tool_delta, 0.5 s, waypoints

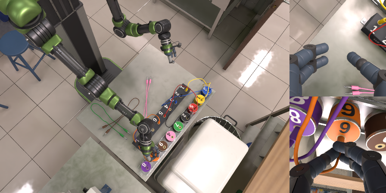R 69 1260 74, 39 85 -35, 42 17 89, 0, tips 0 -6 145, 12 1 145, -12 8 148. L 193 1186 683, 40 91 -10, -10 -7 -99, 29, tips 0 24 145, 12 -23 147, -12 -22 146. Base. Camera 1369, 1 94 33, 100 -1 0

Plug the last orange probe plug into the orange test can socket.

R498499497500500500500t500514492i500491495m500484492 L499500500501501501506t500503500i500497500m500496500 B500500500
